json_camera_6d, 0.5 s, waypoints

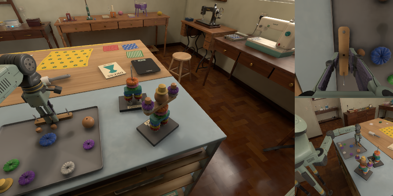R -419 78 614, 0 77 64, 31 61 -73, 28. Base. Camera 1337, 0 -77 -64
{"arm": {"position": [-0.419, 0.078, 0.614], "rotation": [0.951, -0.202, 0.233, 0.308, 0.610, -0.730], "gripper": 0.028}, "base": [0.000, 0.000, 0.000]}

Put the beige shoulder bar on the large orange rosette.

{"arm": {"position": [-0.413, 0.061, 0.600], "rotation": [0.951, -0.201, 0.234, 0.308, 0.611, -0.730], "gripper": 0.019}, "base": [0.000, 0.000, 0.000]}
